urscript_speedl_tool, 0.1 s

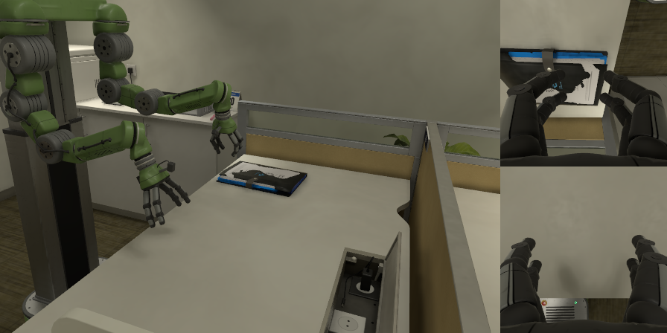R -223 545 1048, 44 88 -16, -35 0 -94, 126, tips 18 -74 147, 18 74 147, -18 74 146, -18 -74 146. L -75 495 1498, 12 96 24, -91 1 41, 51, tips 18 34 147, 18 -33 147, -18 -33 147, -18 33 147. Base. Camera 653, 1 35 94, 100 -3 0

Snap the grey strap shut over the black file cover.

speedl(in_tool([0.002, -0.001, 0.004, 0.00, 0.00, 0.00]), a=5) # right
rq_move(0) # right
set_thumb([0.000, 0.000, 0.000]) # right
set_index([0.000, 0.000, 0.000]) # right
set_middle([0.000, 0.000, 0.000]) # right
set_ring([0.000, 0.000, 0.000]) # right
speedl(in_tool([0.000, 0.000, 0.000, 0.00, 0.00, 0.00]), a=5) # left
rq_move(104) # left
set_thumb([0.000, 0.000, 0.000]) # left
set_index([0.000, 0.000, 0.000]) # left
set_middle([0.000, 0.000, 0.000]) # left
set_ring([0.000, 0.000, 0.000]) # left
set_base([0.000, 0.000, 0.00])
